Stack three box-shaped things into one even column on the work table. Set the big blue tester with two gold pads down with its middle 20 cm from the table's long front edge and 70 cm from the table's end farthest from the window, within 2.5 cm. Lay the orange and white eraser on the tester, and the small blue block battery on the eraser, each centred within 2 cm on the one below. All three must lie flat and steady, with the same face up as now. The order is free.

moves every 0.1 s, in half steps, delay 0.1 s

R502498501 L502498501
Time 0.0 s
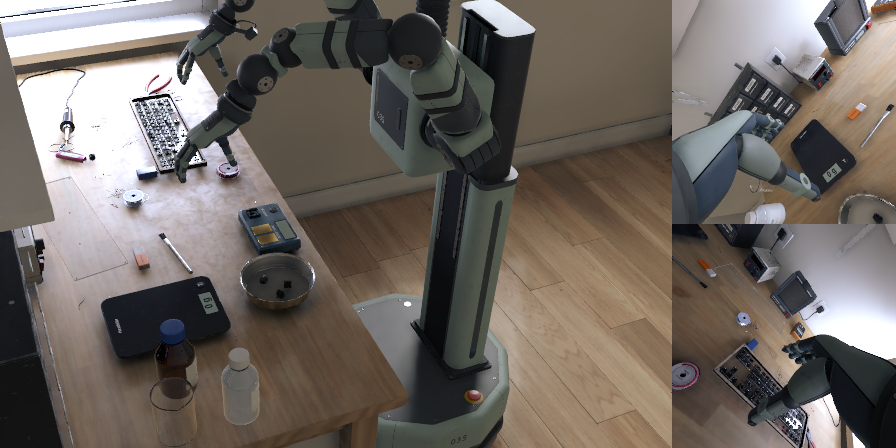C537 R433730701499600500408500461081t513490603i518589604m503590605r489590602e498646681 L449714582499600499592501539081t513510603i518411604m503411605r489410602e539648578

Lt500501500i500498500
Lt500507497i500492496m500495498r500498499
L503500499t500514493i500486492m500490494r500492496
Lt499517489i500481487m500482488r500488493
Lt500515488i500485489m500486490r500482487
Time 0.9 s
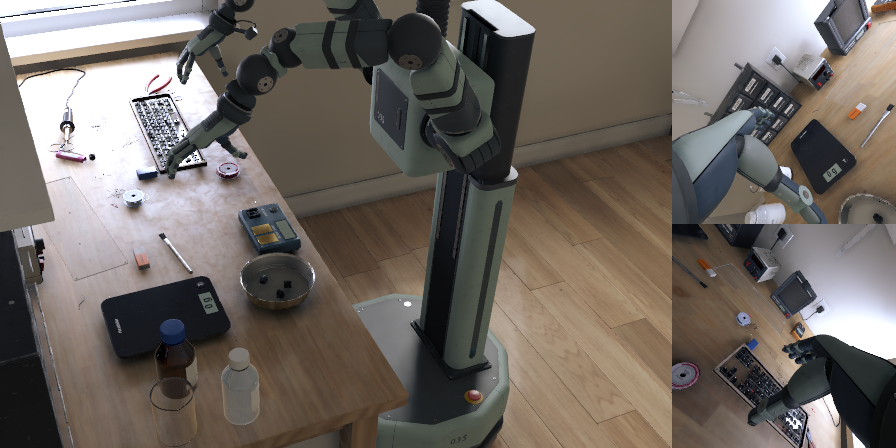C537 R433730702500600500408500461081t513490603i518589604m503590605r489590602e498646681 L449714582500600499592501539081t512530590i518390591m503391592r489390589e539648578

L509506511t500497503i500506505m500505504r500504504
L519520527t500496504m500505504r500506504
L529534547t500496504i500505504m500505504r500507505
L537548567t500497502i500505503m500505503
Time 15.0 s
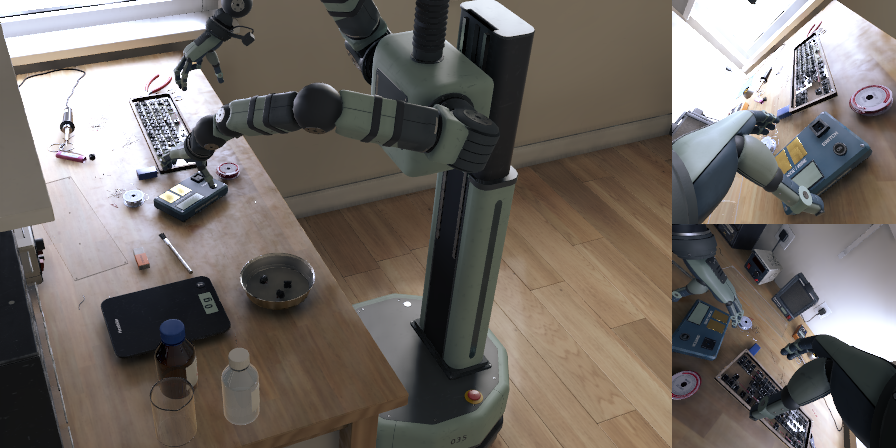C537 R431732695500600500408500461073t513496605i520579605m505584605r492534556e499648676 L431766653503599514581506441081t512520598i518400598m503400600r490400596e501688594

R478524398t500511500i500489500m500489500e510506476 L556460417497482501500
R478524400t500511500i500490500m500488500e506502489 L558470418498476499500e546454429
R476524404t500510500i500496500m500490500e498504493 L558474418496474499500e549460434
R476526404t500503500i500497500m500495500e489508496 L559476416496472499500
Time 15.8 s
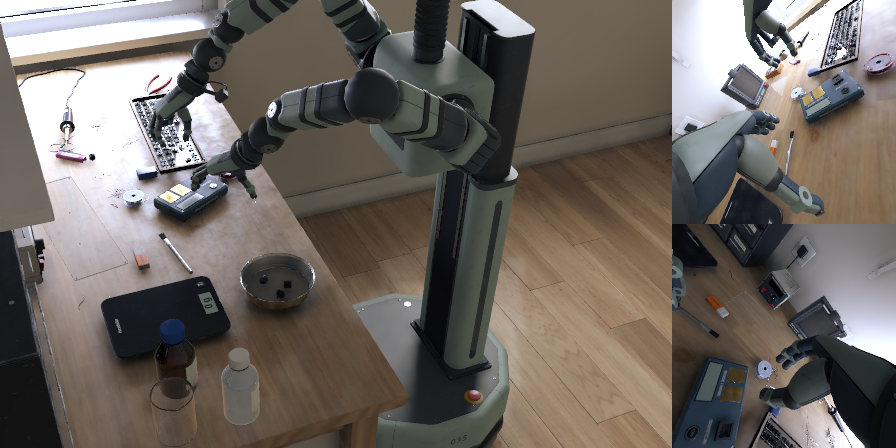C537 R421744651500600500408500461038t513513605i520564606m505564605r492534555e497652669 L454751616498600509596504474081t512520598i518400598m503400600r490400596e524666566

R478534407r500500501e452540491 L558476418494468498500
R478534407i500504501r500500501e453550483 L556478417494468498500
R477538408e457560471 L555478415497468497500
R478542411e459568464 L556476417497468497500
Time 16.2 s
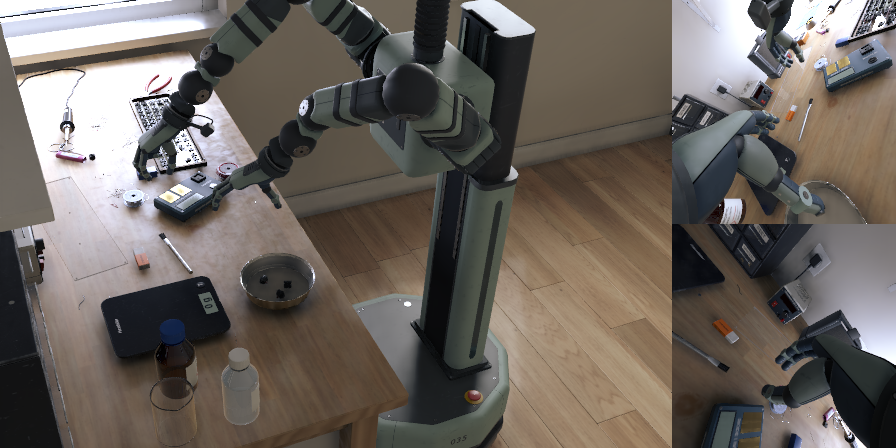C537 R416752629500600500408500461033t513517605i520562605m505562605r492534556e487660667 L467747597497600505600503499081t512520598i518400598m503400600r490400596e539660559

R478548411e462578462 L556476417495470496500
R480554420e461588464 L556478417495472496500
R483562429e470594463 L554478417497474497500
R487558450 L554476419497478497500
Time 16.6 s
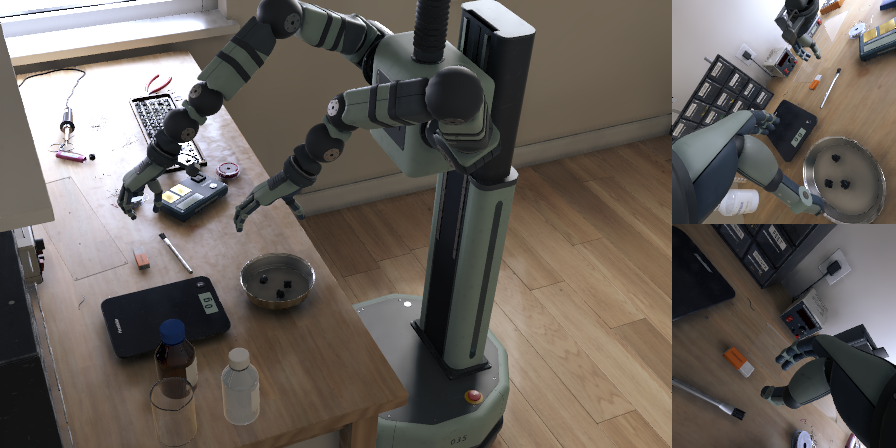C537 R411763609500600500408500461035t513516605i520563606m505563605r492534556e479676659 L479741578498600502598501522081t512520598i518400598m503400600r490400596e556658552

R494546473 L553478421496480499500e572538458
R499528491 L546480435498484499500e558556451
L531486455499490497500e535548463
R499500504500500500500 L516490476e515528480
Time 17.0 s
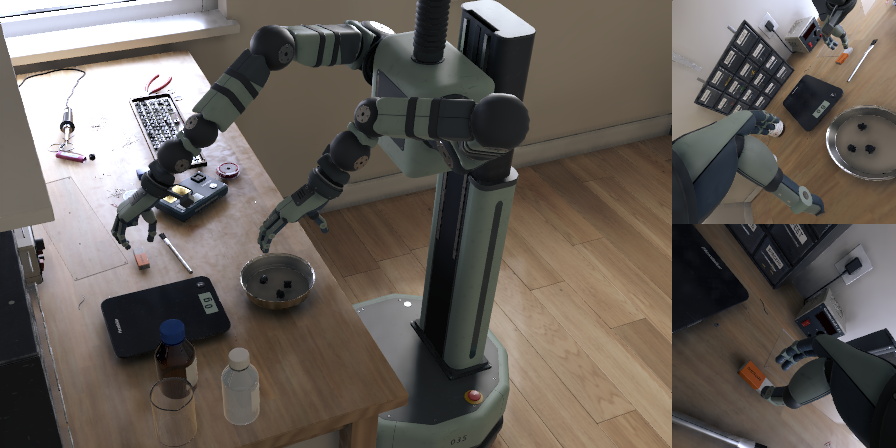C537 R409774601500600500408500461035t513516605i520563606m505563605r492534556e477689654 L490737560499600501593501537081t512520598i518400598m503400600r490400596e573666543

R498498506 L506496494
hold
hold
hold
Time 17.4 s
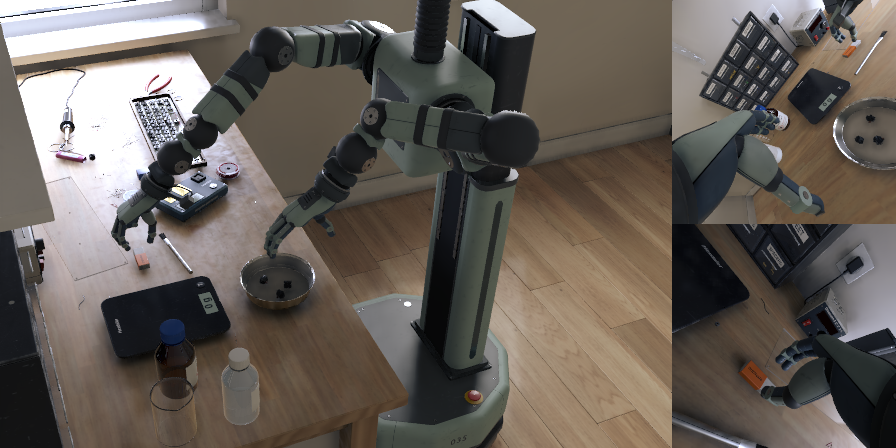C537 R409774601500600500408500461035t513516605i520563606m505563605r492534556e477689654 L493736556500600500592500539081t512520598i518400598m503400600r490400596e575670541

hold
hold
R503496503 L500498506
hold
L501498504
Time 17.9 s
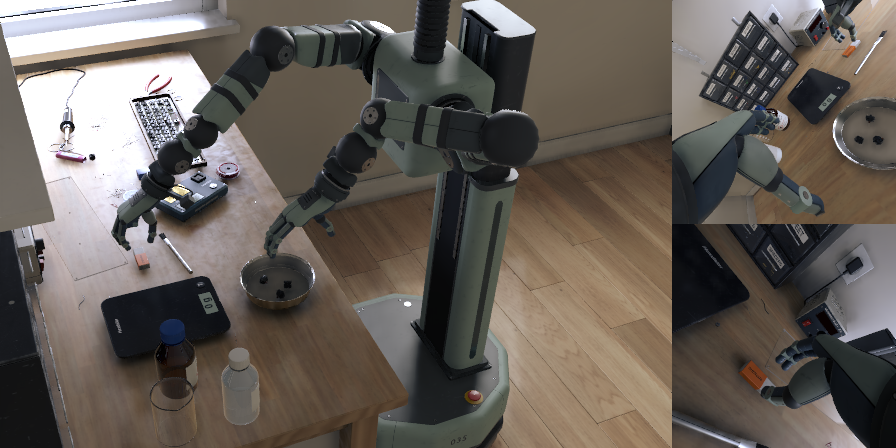C537 R409774601500600500408500461035t513516605i520563606m505563605r492534556e477689654 L493736557500600500592500538081t512520598i518400598m503400600r490400596e575669541

hold
hold
R501510503
R501524503500502500500e491526503
R501534503e489534503
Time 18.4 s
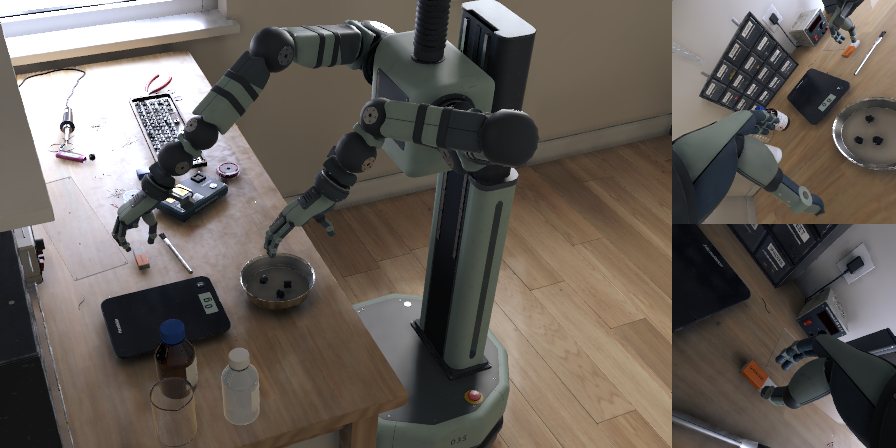C537 R409775601500600500408500461035t513516605i520563605m505563605r492534556e477690654 L493736557500600500592500538081t512520598i518400598m503400600r490400596e575669541

R503538503e492534499
R503528503
R501516503 L501498503
hold
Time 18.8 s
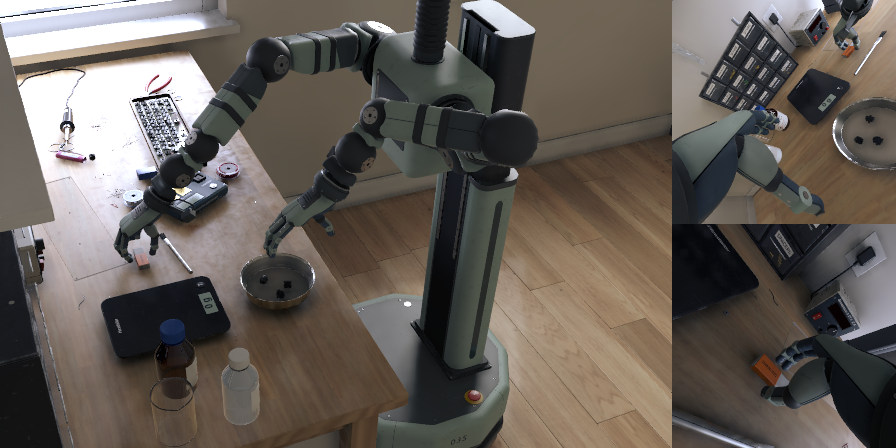C537 R409782601500600500408500462035t513516605i520563606m505563605r492534556e475695654 L492736557500600500592500538081t512520598i518400598m503400600r490400596e575669541

hold
hold
Rt500505500i500496500m500496500
Rt500507500i500495500m500495500
Ri500494500m500495500
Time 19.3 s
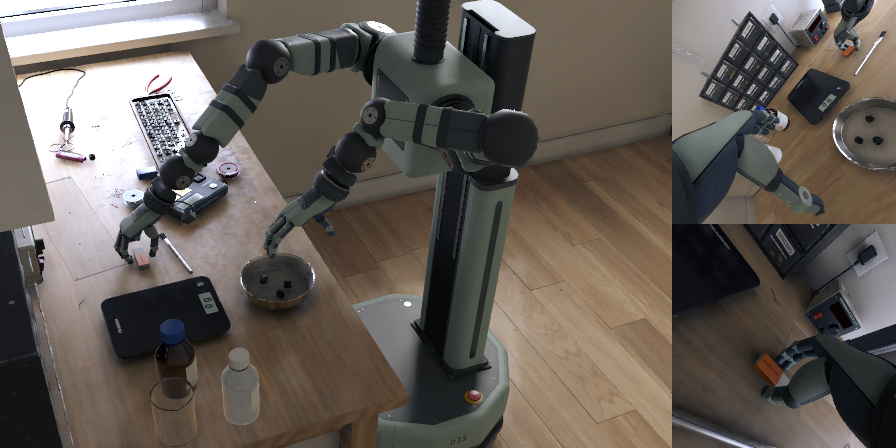C537 R409783601500600500408500462031t513517605i520561606m505561605r492534556e475696654 L492736557500600500592500538081t512520598i518400598m503400600r490400596e575669541

Rt500506500i500494500m500495500
Rt500505500i500494500m500495500
Rt500505500i500494500m500495500
Rt500500499i500499500m500497500
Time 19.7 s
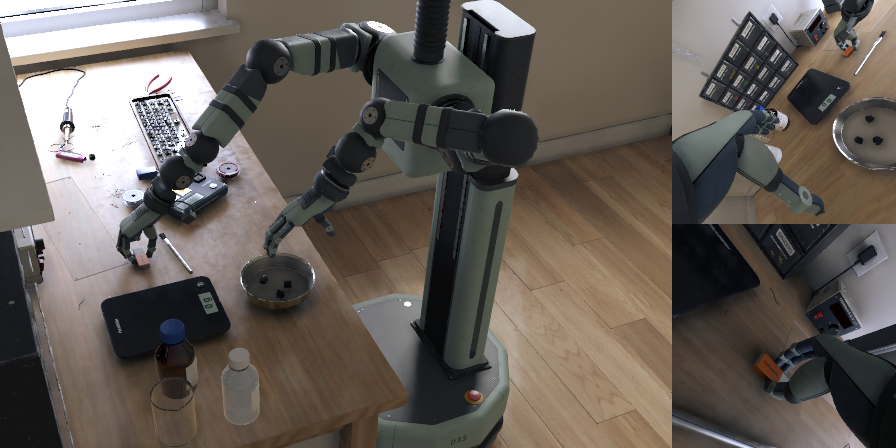C537 R409783601500600500408500462020t513523605i520555606m505556606r492534556e475696654 L492736557500600500592500538081t512520598i518400598m503400600r490400596e575669541

R501500503t500506498i500497499m500498499
Rt501511497i499496498m500497498r500500498
Rt501514496i499494498m500496498
R501488503r500500497
R501468503m500495498
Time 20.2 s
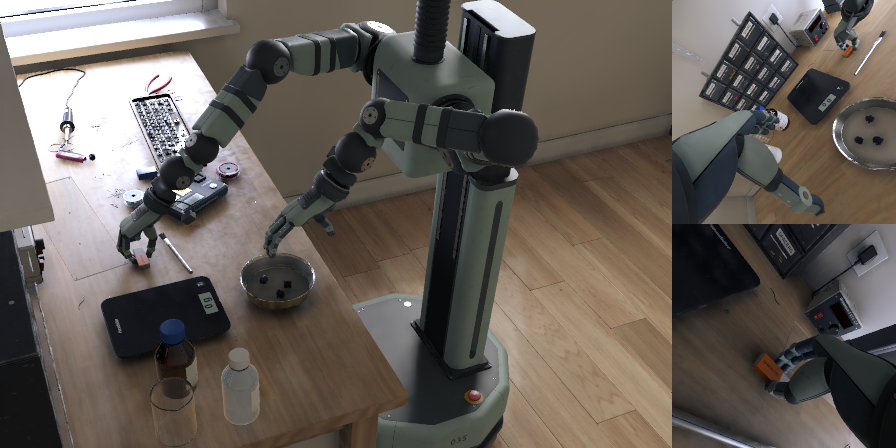C537 R409783601500600500408500462018t513524604i520554605m505555605r492534554e475696654 L492736557500600500592500538081t512520598i518400598m503400600r490400596e575669541

R506450513500506500500r500500498
R516440535500518500500t501511497r500500498
R524446556500530500500
R529466573500540500500r500500498
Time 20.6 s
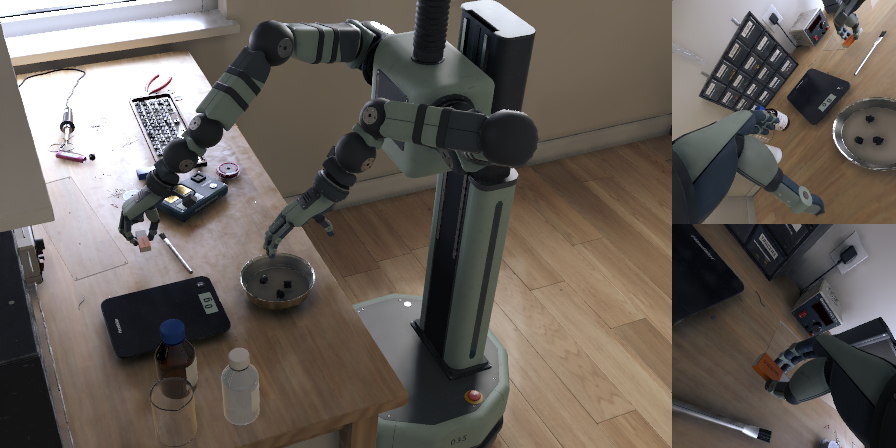C537 R411772606500600500404500471017t513525604i520554605m505555605r492534551e476687656 L492736557500600500592500538081t512520598i518400598m503400600r490400596e575669541

R531484579500544500500
R532494578500548500500r500500498
R531496573500548500500
R530498571500548500500
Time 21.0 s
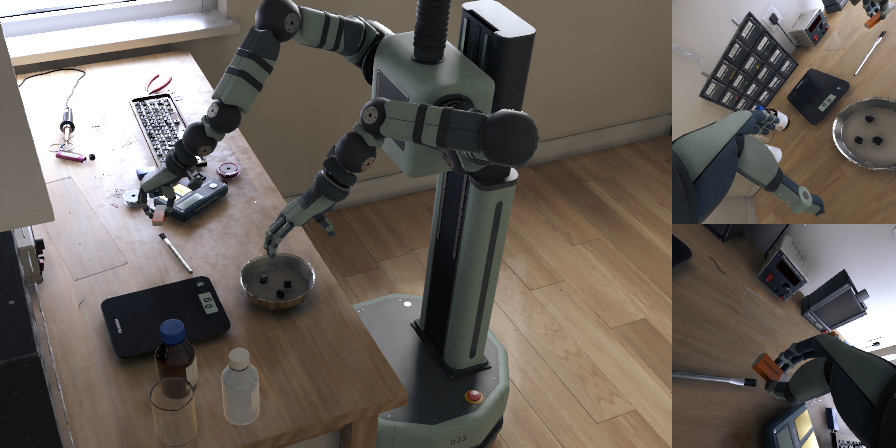C537 R418769623500600500400500505017t513525604i520554605m505555605r492534549e479676660 L492736557500600500592500538081t512520598i518400598m503400600r490400596e575669541

R529500573501548498500r500501498
R528500576501548498500
R531502579500546500500
R533502580502544501500
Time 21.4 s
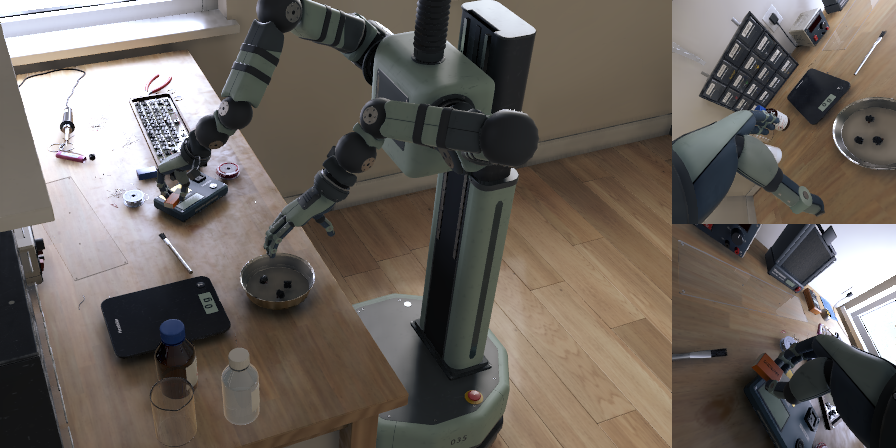C537 R424769639500600499409500541017t513525604i520554605m505555605r492535547e480672662 L492736557500600500592500538081t512520598i518400598m503400600r490400596e575669541

R528502570502534501500r500501499
R522506549500520500500
R512506529501510498500
hold
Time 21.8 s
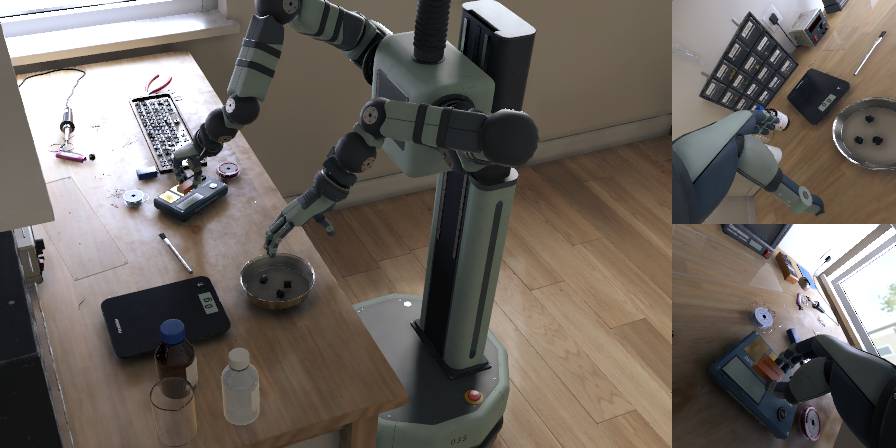C537 R429771652500600500420500560017t513525604i520554605m505555605r492536547e479669666 L492736557500600500592500538081t512520598i518400598m503400600r490400596e575669541

R501500503
R501500503500500500500
hold
R501502503
R499508502
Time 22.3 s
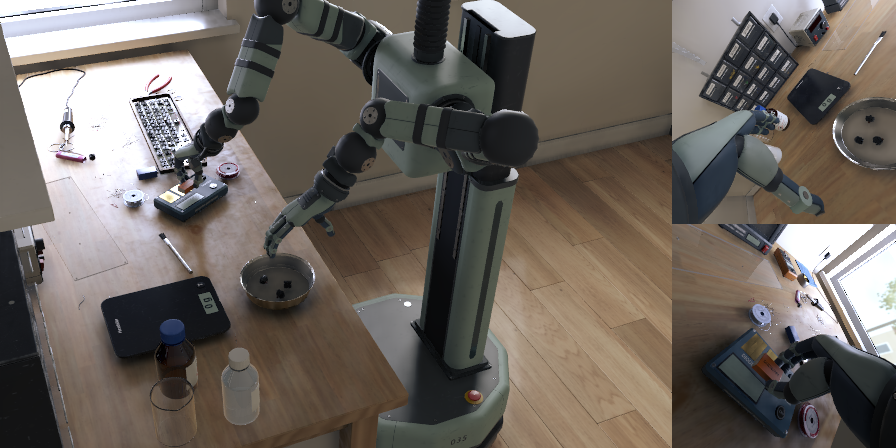C537 R429771653500600500420500560017t513525604i520554605m505555605r492536546e478670667 L492736557500600500592500538081t512520598i518400598m503400600r490400596e575669541

R499514504
R499518504
R499516504
R499512504
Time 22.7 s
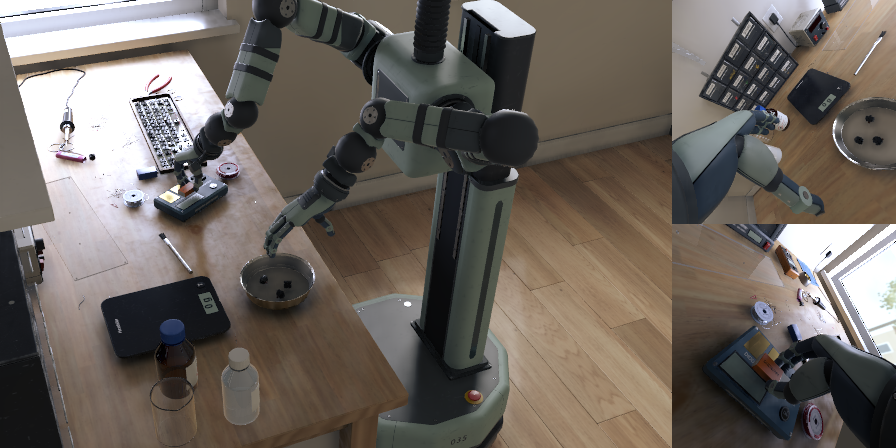C537 R429774653500600500420500560017t513525604i520554605m505555605r492536546e477672666 L492736557500600500592500538081t512520598i518400598m503400600r490400596e575669541

R501506503
hold
hold
hold
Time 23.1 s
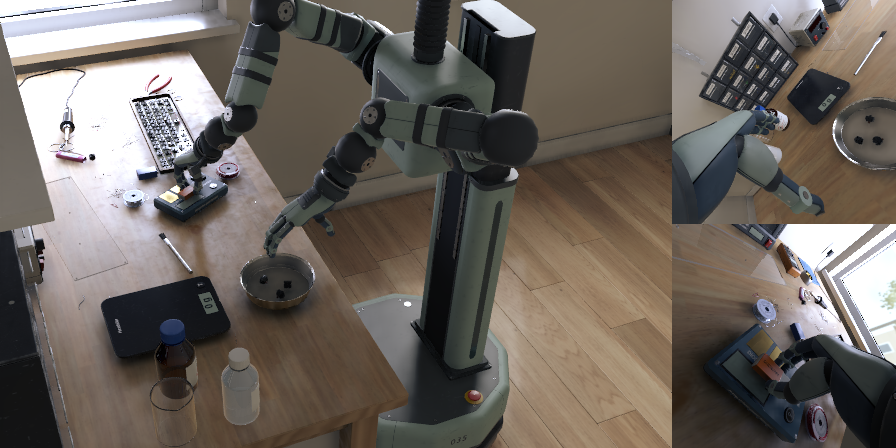C537 R429776653500600500420500560017t513525604i520554605m505555605r492536546e476673666 L492736557500600500592500538081t512520598i518400598m503400600r490400596e575669541

Rt501506499i500497499m500497499
Rt500501500i500499500m500499500
Rt500499500i500501500m500501500
hold
Rt500499500i500501500m500502500
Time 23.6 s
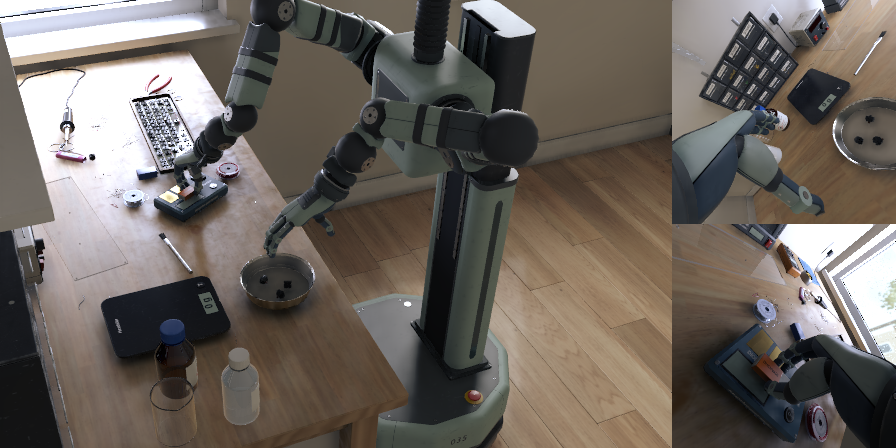C537 R428776653500600500420500560020t513523605i520555606m506556605r492536546e476673666 L492736557500600500592500538081t512520598i518400598m503400600r490400596e575669541

Ri500502500
Rt500495500i500505500m500505500
Rt500494500i500506500m500505500r500499504
Rt500495500
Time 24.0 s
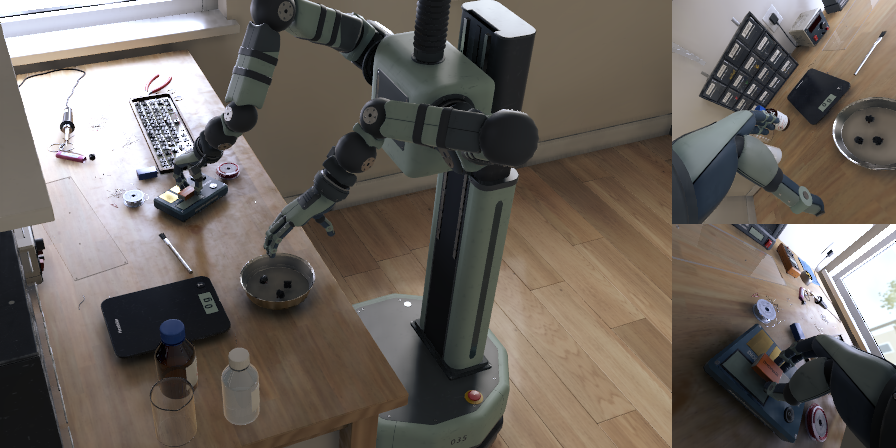C537 R428776653500600500420500560026t512520605i520559606m506559605r492536546e476673666 L492736557500600500592500538081t512520598i518400598m503400600r490400596e575669541

Rr500499504
Rr500499505
Rr500499505
hold
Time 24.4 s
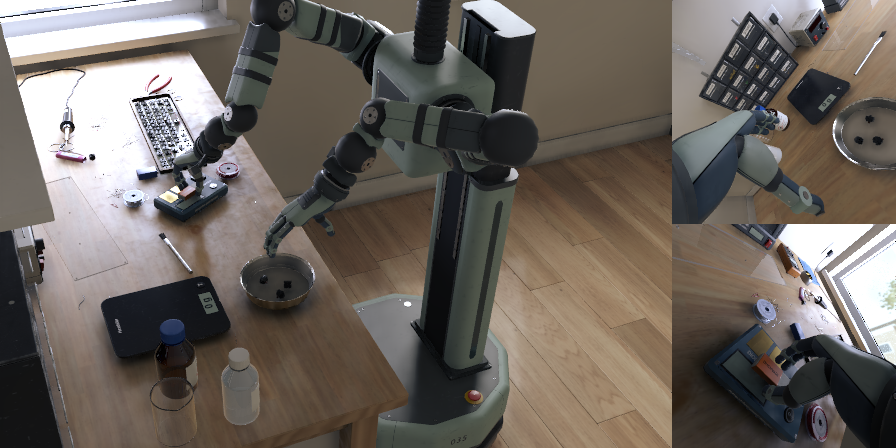C537 R428776653500600500420500560033t512517605i520562606m506562605r492534552e477673666 L492736557500600500592500538081t512520598i518400598m503400600r490400596e575669541

hold
R499480502t500497500i500502500m500503500r500500501
R496460505500502500500i500503500
R477454524500510500500t500497500
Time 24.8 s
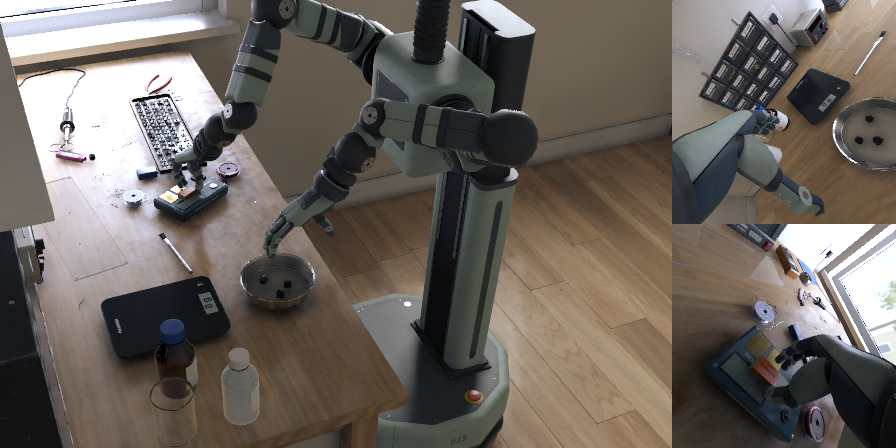C537 R428773653500600500420500561035t512516605i520563606m506563605r492534555e477672666 L492736557500600500592500538081t512520598i518400598m503400600r490400596e575669541

R455460547500518500500
R438476560500528500500
R431492564500536500500
R430500566499538502500
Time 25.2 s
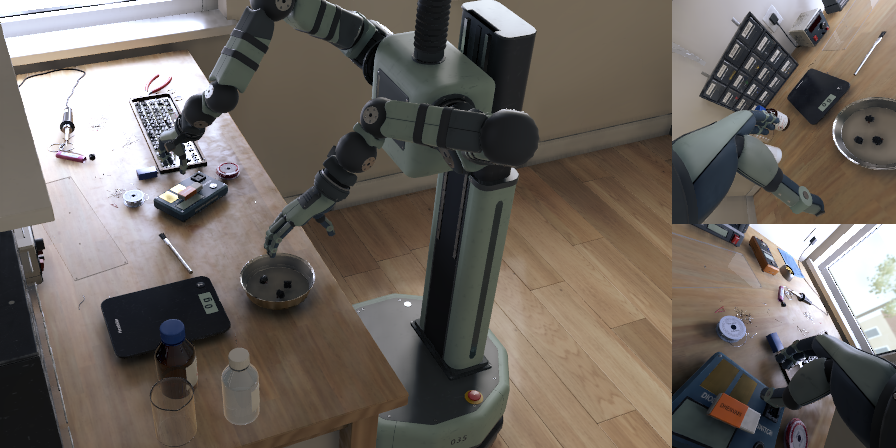C537 R417766663500600500432500573039t512514605i520565606m506565605r492534555e476670671 L492736557500600500592500538081t512520598i518400598m503400600r490400596e575669541

R431504564499538502500
R436516561500534500500
R444528555500530500500
R465532537499520502500
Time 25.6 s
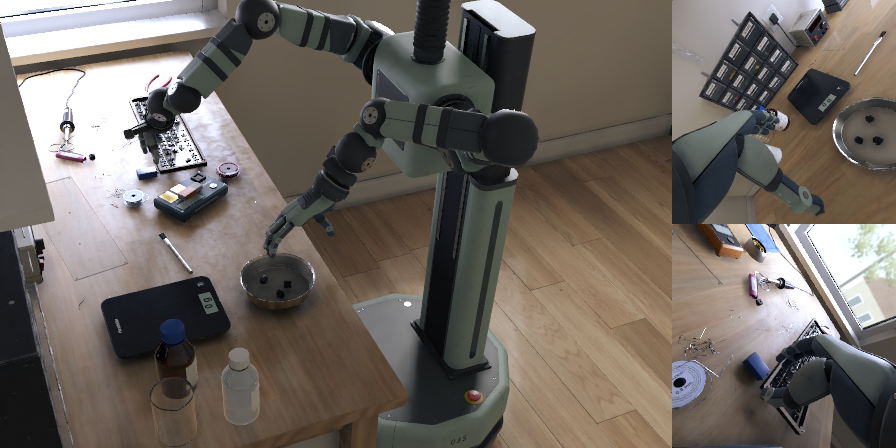C537 R402768676500600500454500589039t512514605i520565606m506565605r492534555e468681673 L492736557500600500592500538081t512520598i518400598m503400600r490400596e575669541

R484528516501510503500
R496516507
R501504503
hold
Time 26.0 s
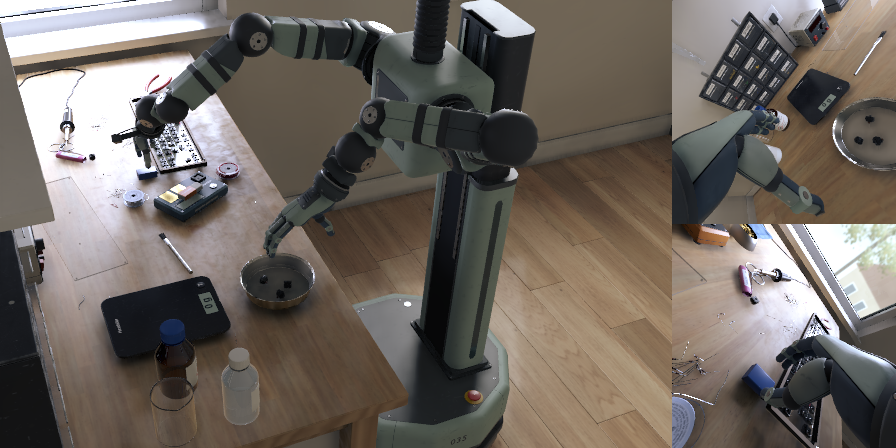C537 R398774679500600500461500592039t512514605i520565606m506565605r492534555e465690672 L492736557500600500592500538081t512520598i518400598m503400600r490400596e575669541

hold
R502510501
R502524501
R502534501498500499500
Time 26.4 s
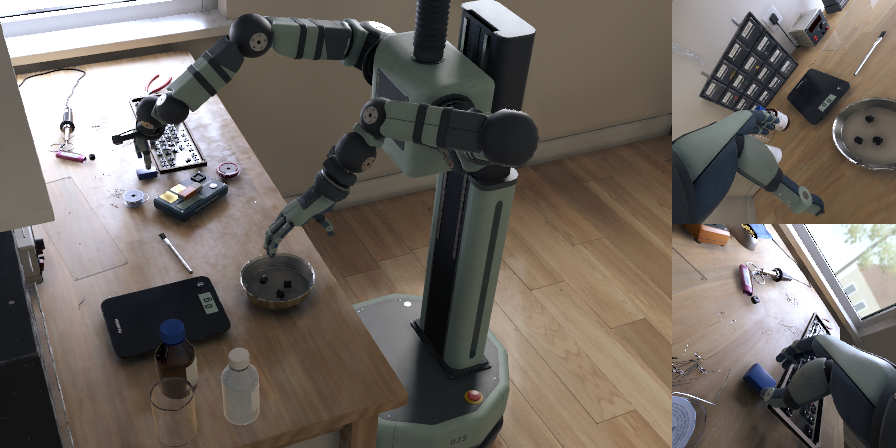C537 R398775679499600500461500592039t512514605i520565606m506565605r492534555e465691672 L492736557500600500592500538081t512520598i518400598m503400600r490400596e575669541

R502536501
R504528501
R502516501500502500500
R502506501
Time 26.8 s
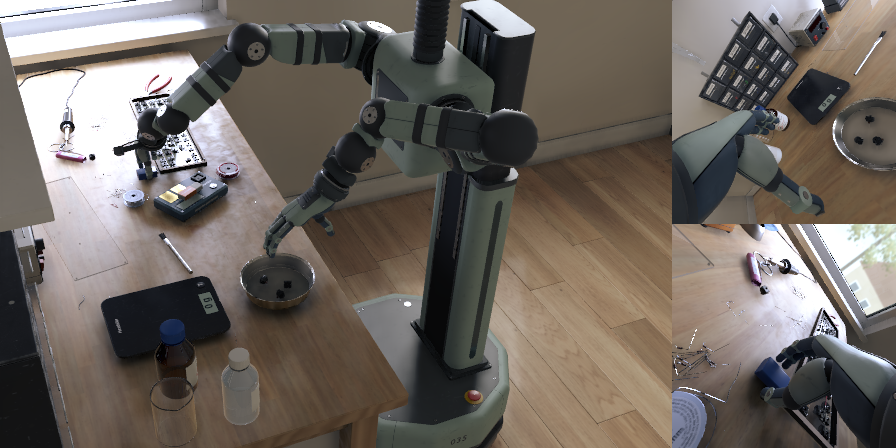C537 R399782679500600499461501592039t512514605i520565606m506565605r492534555e464696672 L492736557500600500592500538081t512520598i518400598m503400600r490400596e575669541

hold
hold
Rt500505500i500496500m500496500
Rt500506500i500494500m500495500
Rt500506500i500494500m500495500
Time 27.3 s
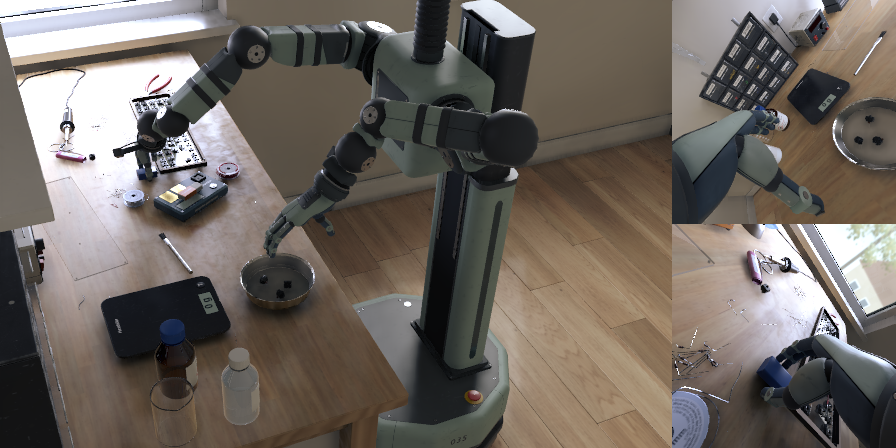C537 R399783679500600500462500592035t512515605i520563606m506563605r492534555e463697672 L492736557500600500592500538081t512520598i518400598m503400600r490400596e575669541

Rt500505500i500494500m500494500
Rt500505500i500494500m500495500
Rt500505500i500493500m500494500
Rt500502499i500498499m500499499
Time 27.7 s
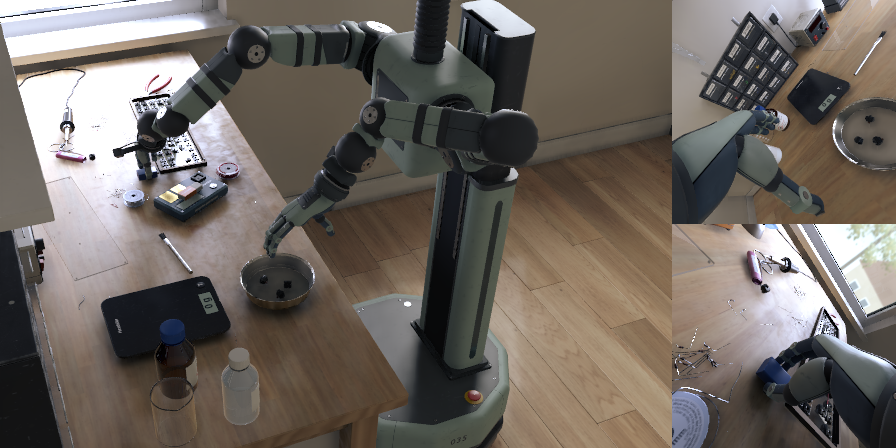C537 R398783679500600500462500592024t512520605i520557606m506557606r492534555e463697672 L492736557500600500592500538081t512520598i518400598m503400600r490400596e575669541

Rt501506499i499497499m499498499r500500499
Rt501511497i499496498m499496498r500500497
R501500503t502513496i499495498m499495498
R501488503t501512497i499494498m500495498
